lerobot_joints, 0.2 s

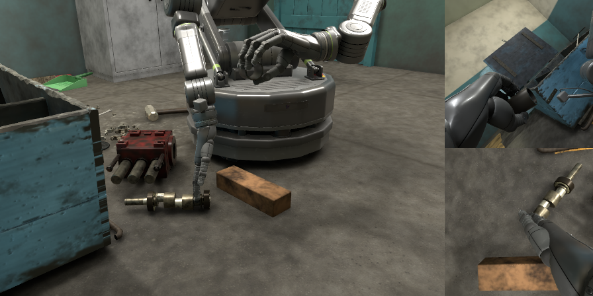R joints 23 9 -7 57 21 -31 95, 430 -224 94, 35 66 -66, 4 -72 -70, 29, tips 56 104 74, 27 144 97, 7 152 103, -19 144 97, -40 123 85. L joints 58 -2 -53 48 126 -50 -121, 517 -193 368, 7 -75 -65, 9 66 -75, 31, tips 15 -28 124, 21 -73 125, 4 -73 125, -12 -68 122, -28 -70 109. Torso joints 9. Camera 1247 -430 514, -90 21 -38, 24 97 -2
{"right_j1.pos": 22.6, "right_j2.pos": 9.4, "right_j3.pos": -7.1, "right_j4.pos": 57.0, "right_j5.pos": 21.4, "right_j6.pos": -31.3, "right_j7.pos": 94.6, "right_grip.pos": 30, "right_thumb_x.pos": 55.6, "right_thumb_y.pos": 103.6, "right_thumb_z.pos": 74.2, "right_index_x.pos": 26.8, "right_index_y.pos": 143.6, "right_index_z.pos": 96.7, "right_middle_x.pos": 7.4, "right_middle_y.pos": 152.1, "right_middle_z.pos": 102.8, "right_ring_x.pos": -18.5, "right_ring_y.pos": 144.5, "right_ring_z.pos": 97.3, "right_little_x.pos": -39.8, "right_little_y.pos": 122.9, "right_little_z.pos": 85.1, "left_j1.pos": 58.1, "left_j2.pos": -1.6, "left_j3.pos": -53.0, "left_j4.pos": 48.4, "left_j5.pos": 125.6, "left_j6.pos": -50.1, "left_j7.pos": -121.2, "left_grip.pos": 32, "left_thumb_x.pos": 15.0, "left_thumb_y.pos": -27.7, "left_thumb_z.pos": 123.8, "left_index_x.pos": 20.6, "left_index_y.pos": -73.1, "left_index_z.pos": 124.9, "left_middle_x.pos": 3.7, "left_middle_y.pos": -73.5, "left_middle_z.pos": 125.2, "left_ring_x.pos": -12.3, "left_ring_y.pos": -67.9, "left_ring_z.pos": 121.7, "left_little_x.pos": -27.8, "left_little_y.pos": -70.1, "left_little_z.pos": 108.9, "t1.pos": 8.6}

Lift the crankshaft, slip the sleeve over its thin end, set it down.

{"right_j1.pos": 19.3, "right_j2.pos": 11.2, "right_j3.pos": -11.6, "right_j4.pos": 59.9, "right_j5.pos": 26.0, "right_j6.pos": -29.7, "right_j7.pos": 88.0, "right_grip.pos": 30, "right_thumb_x.pos": 55.6, "right_thumb_y.pos": 103.6, "right_thumb_z.pos": 74.1, "right_index_x.pos": 26.7, "right_index_y.pos": 143.1, "right_index_z.pos": 96.8, "right_middle_x.pos": -4.6, "right_middle_y.pos": 150.0, "right_middle_z.pos": 104.8, "right_ring_x.pos": -8.5, "right_ring_y.pos": 141.5, "right_ring_z.pos": 101.3, "right_little_x.pos": -39.5, "right_little_y.pos": 122.4, "right_little_z.pos": 85.2, "left_j1.pos": 58.1, "left_j2.pos": -1.6, "left_j3.pos": -53.0, "left_j4.pos": 48.5, "left_j5.pos": 125.6, "left_j6.pos": -50.0, "left_j7.pos": -121.1, "left_grip.pos": 17, "left_thumb_x.pos": 16.1, "left_thumb_y.pos": -46.8, "left_thumb_z.pos": 117.8, "left_index_x.pos": 20.4, "left_index_y.pos": -61.5, "left_index_z.pos": 122.3, "left_middle_x.pos": 4.0, "left_middle_y.pos": -66.4, "left_middle_z.pos": 123.6, "left_ring_x.pos": -12.3, "left_ring_y.pos": -67.9, "left_ring_z.pos": 121.7, "left_little_x.pos": -27.7, "left_little_y.pos": -69.6, "left_little_z.pos": 108.9, "t1.pos": 8.6}
